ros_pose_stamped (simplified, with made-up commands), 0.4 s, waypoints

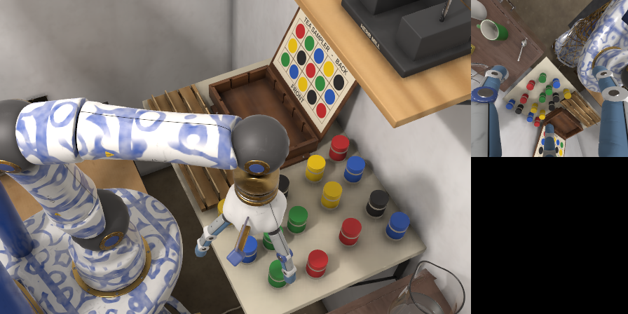R 208 -259 1197, 0 0 -100, 0 100 0, 142, tips 0 -82 147, 71 41 147, -71 41 147. Base. Camera -116 -564 2054, 39 42 -82, 74 -67 1
pose: {position: {x: 0.2078, y: -0.2594, z: 1.1971}, orientation: {x: 0.000, y: -1.000, z: 0.000, w: 0.001}}
gripper: {position: 0.1421}
thumb: {thumb_x: 0.0000, thumb_y: -0.0818, thumb_z: 0.1467}
index: {index_x: 0.0707, index_y: 0.0408, index_z: 0.1467}
middle: {middle_x: -0.0707, middle_y: 0.0408, middle_z: 0.1467}
base: {forward: 0.0000, left: 0.0000, turn_left: 0.000}

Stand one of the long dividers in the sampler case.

pose: {position: {x: 0.2076, y: -0.2591, z: 1.1973}, orientation: {x: 0.000, y: -1.000, z: 0.000, w: 0.000}}
middle: {middle_x: -0.0707, middle_y: 0.0408, middle_z: 0.1468}
base: {forward: 0.0153, left: -0.0078, turn_left: 0.000}
